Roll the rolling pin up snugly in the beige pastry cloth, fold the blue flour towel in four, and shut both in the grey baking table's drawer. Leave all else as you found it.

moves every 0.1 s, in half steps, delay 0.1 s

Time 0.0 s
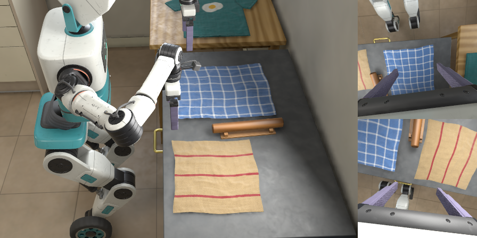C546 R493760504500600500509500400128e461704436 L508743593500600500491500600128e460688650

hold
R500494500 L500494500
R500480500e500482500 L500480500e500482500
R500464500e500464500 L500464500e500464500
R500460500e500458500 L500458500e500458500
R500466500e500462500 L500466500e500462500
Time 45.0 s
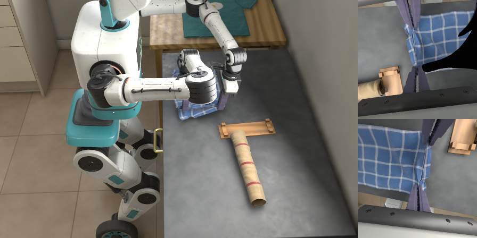C546 R505790543493600505508506400003e516698470 L540790544484599504492495600007e517709607

R502410473 L502410471
R501406469 L501406469
R501410469 L502408471e489452467
R500424476 L502424475
R501442482 L501442482
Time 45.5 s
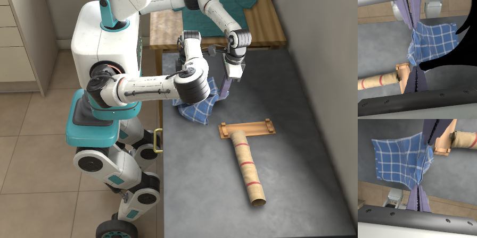C546 R505765535493600505508506400003e508686459 L540765536484599504492495600003e515698600

R502470490 L500470490
R502492498
L502500500
hold
L500500500
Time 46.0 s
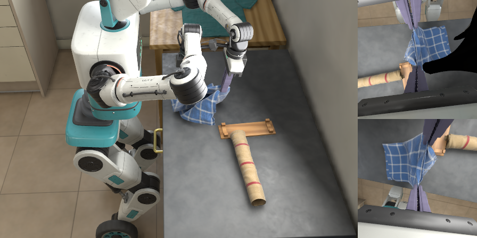C546 R505759534493600505508506400003e506683456 L540759534484599504492495600003e514694597

hold
hold
hold
hold
hold
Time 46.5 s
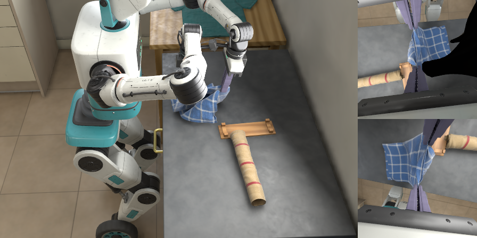C546 R505759534493600505508505400003e506683456 L540759534484599504492495600003e514694597

hold
hold
hold
hold
hold
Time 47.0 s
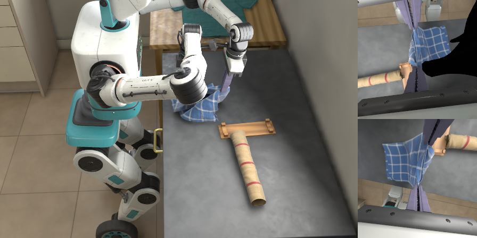C546 R505759534493600505508506400003e506683456 L540759534484599504492495600003e514694597

hold
hold
hold
hold
hold
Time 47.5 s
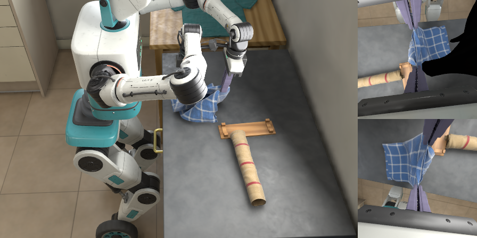C546 R505759534493600505508506400003e506683456 L540759534484599504492495600003e514694597

hold
hold
hold
hold
hold
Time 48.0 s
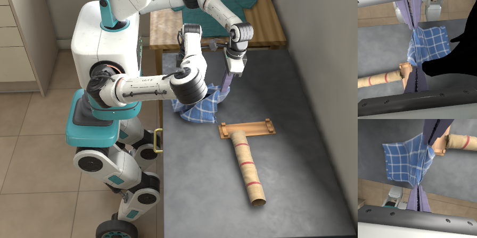C546 R505759534493600505508506400003e506683456 L540759534484599504492495600003e514694597

hold
hold
hold
R495514521498498500500 L495516521498500498500
R490532542496498501500 L491532546497498496500
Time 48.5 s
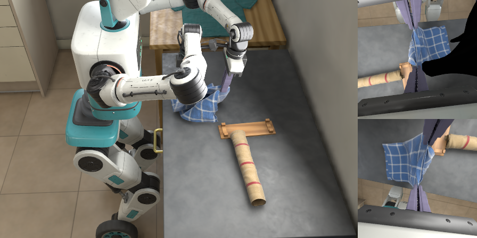C546 R505760534493600505508505400003e506683456 L540760534484599504493495600003e514694597

R487544561494496499500e528502577 L488544567495494497500
R484552569496494499500e528506591 L485550573495494497500
R483556571496494499500e526516593 L483552575495496495500
R484558569e520526592 L484554577497496494500
R484560569500498500500e513528585 L484556577
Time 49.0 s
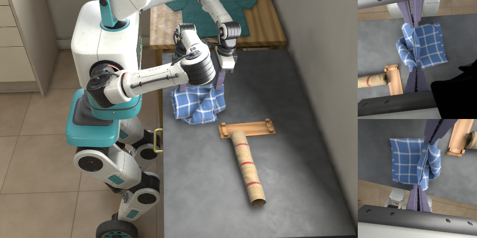C546 R502772550493600500512500401003e513686477 L537771551489599500489499599003e514697620

R484564565e508534582 L483556575
R485562561 L484554569
R486556555 L485552563
R490546542 L489544550
R495538531 L494538537
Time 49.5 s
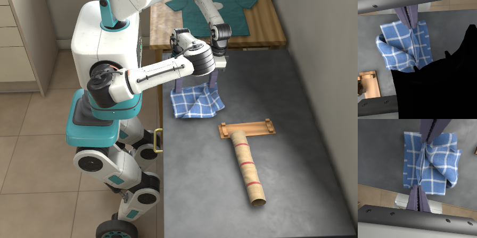C546 R497790568493600499513500401003e516695499 L532788572490599499488500599003e510703639

R496534525 L496534527
R497530521500500500523 L497530523500500500523
R498518514 L500518514
L501506504
hold
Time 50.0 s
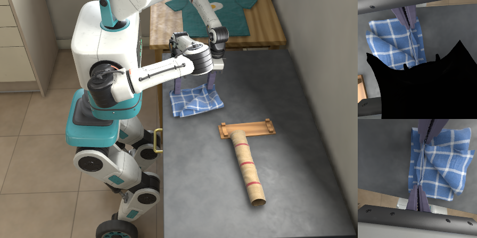C546 R496797574493600499513500401003e515701506 L531795578490599499488500599005e507708644

hold
hold
hold
hold
hold
hold
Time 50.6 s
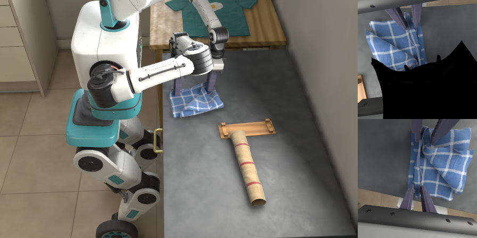C546 R496797574493600499513500401026e515701506 L531795578490599499488500599026e507708644

hold
hold
hold
R497488521514500502500 L499486520512500502500
R496470537525500502500 L496470537525500504500e505466483
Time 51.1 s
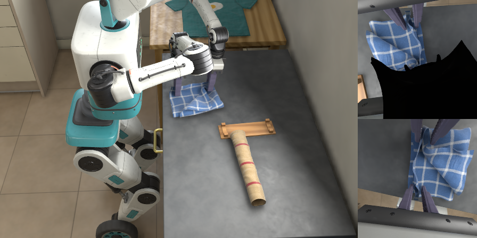C546 R496797574493600499513500401026e515701506 L531795578490599499488500599026e507708644

R497448531518500501500 L497448531518500501500e500456488
R497432519506500501500 L496432517e491462505
R500434510 L498434510e488470512
R499450504 L499450506500500502500
R500472502 L500472502
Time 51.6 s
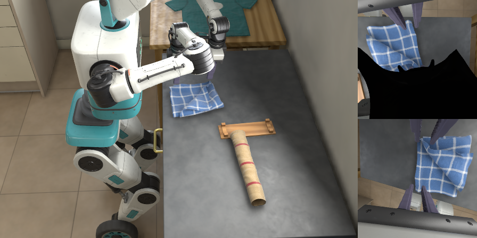C546 R495783580492599511513512402026e515696502 L530781585489599510488488599026e506698644

hold
L500500500
hold
R501500494500502500540
R508498471498512498540
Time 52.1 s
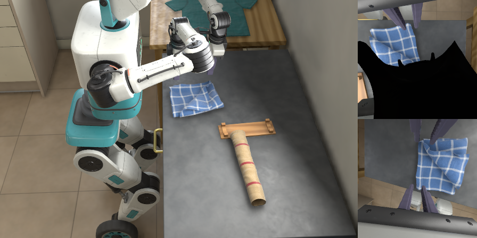C546 R495780581492599511513512402026e515694502 L530777585488599511488488598026e506697644

R515494441496524499540
R522490408494536499540
R529490384491544497540e491462404
R533488374490548498535e483460399
R535488371488550498500
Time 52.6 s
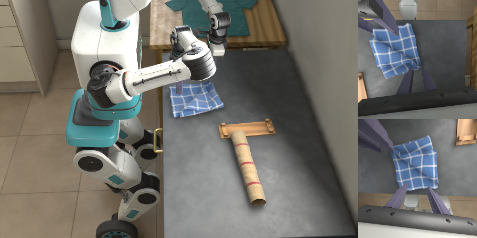C546 R501777558497600508483507402075e514688485 L530777585488599511488488599026e506697644

R541492372488550498500
R550496375490550498500
R561498381493548497500e461496401
R568502388497546496500e457506405
R577506395499544496500e456514414
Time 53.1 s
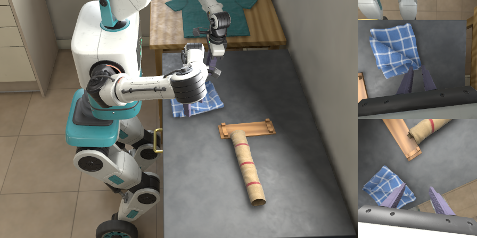C546 R515776524501600502440502420077e506684456 L530777585488599511488488599026e506697644

R584510398501542496500e459518427
R586510400501542494500
R586510400501542494500
R586512402501542496500
R586512402501542496500
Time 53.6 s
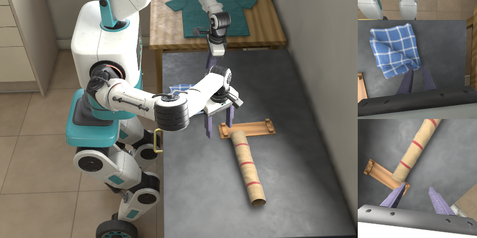C546 R538778496506600503413506451077e495689435 L530777585488599511488488599026e506697644

R584510404501542496500e487514482
R581510409501538494500
R565508425499530494500
R546506446499522496500
R526502474500512498500
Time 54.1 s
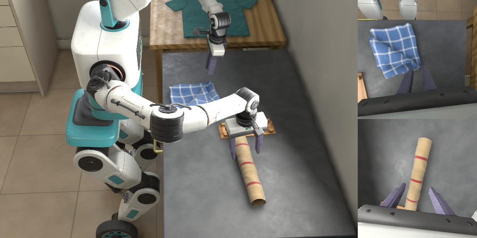C546 R558781473509600502402510484077e492694430 L531777585488599511488488598026e506697644

hold
hold
hold
hold
hold
R488496524509520507460 L501500508
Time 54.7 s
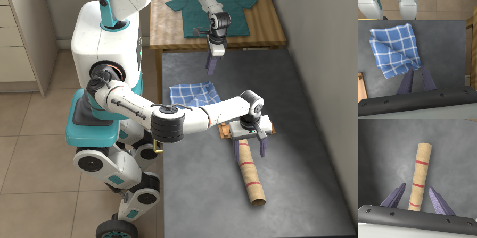C546 R560781471510599501401510487077e492695430 L530777585488599511488488598026e506697644

R473492551516538514460 L502500516
R466490566521546517460 L504498524
R462490571523550519500e505496505 L504498528
R463490573525552520465e503496504 L505498530
R465490572525552520500 L507498531
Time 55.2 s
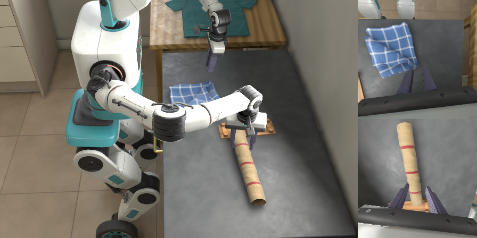C546 R553780484501599514402498521044e493695432 L531777590488599511488488599026e504697647

R467496574525552520500 L507498531
R469500574525552520500 L507498531
R467506574524548525500 L505498534
R467512576524542527500 L505498534
R469518578525536529500 L507498531
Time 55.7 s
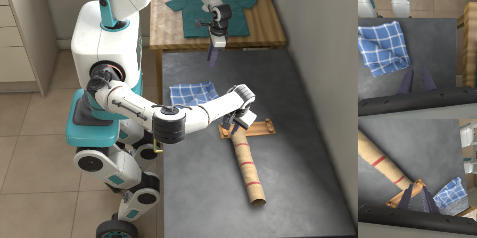C546 R544779504494592538426470560030e493697431 L533777599488599511488488599026e500698653

R469524578525534529500e513526506 L507498531
R471528577524534527500e513524508 L505498532
R471530575524534527500 L505498532
R473528575525534529500 L507498529
R475528573522534527500 L506500525
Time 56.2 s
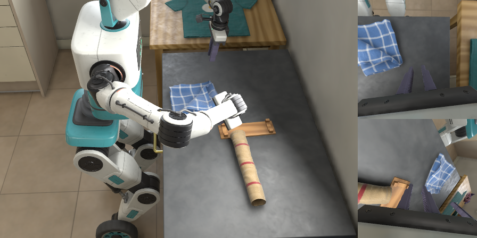C546 R535786526488578561461439570030e497704433 L534776607488599511488488599026e496699658

R479524564520530523500 L503500522
R482520551517524520500 L502500516
R490512530512514510500 L501500508
L500500502
hold
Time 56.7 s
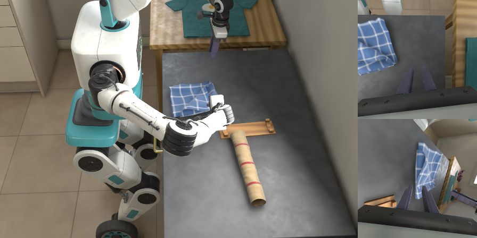C546 R530792541490565575492424564030e499714434 L536776612488599511488488599026e494699661

hold
R498506500502492500488
R497512505504484501500
R495516509504484501500
R496516513504486499500
